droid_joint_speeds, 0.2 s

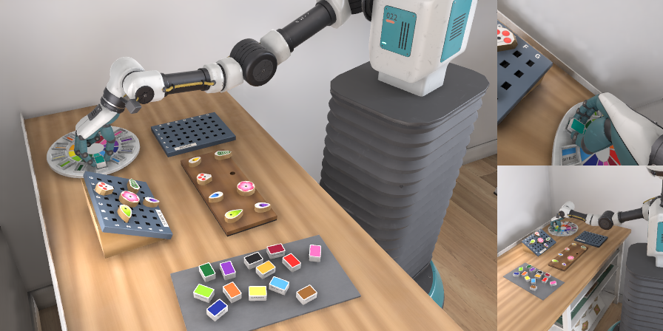R joints 64 12 38 1 -60 8, 724 -378 33, 0 0 -100, 96 -28 0, 17, tips 15 31 124, 24 64 125, 6 64 124, -10 43 56, -22 41 51. Torso joints 274. Base. Camera 1093 571 703, -55 -60 -58, -74 67 1

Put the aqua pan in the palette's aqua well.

[0.00, 0.00, -0.01, 0.00, 0.01, 0.00, 0.98, 0.000, 0.000, 0.000, 0.000, 0.000, 0.000, 0.000, 0.000, 0.000, 0.000, 0.000, 0.000, 0.000, 0.000, 0.000, 0.000, 0.000, 0.000, 0.00]
